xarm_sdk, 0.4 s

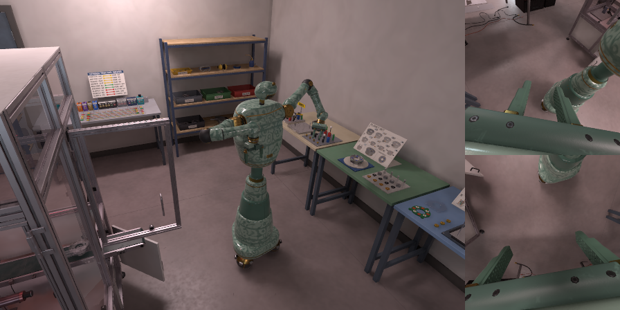R 287 -274 1293, 9 0 -100, 1 100 0, 110. L 182 462 1208, 39 -66 -65, -86 -51 0, 40. Base. Camera 1500 -1270 2198, -72 49 -49, 56 83 0
right.set_servo_cartesian([287.4, -273.6, 1292.7, 179.7, 5.0, 179.6])
right.set_gripper_position(850)
left.set_servo_cartesian([182.3, 462.3, 1208.4, 179.9, -49.7, -59.6])
left.set_gripper_position(308)
base.move(0.0, 0.0, 0.0)

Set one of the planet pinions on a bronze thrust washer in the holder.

right.set_servo_cartesian([288.2, -272.6, 1292.7, 179.7, 5.0, 179.6])
left.set_servo_cartesian([182.8, 463.1, 1208.0, 179.9, -49.7, -59.5])
base.move(15.9, 7.1, 2.2)
